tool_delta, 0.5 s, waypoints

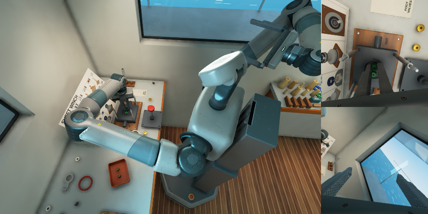R 344 377 607, -71 8 70, 48 -67 57, 128. L -233 880 603, 0 100 0, 98 0 19, 17. Base. Camera 1783, 0 82 57, 100 0 0

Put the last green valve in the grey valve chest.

R500500500501500501500 L502502514500500545484 B500501500
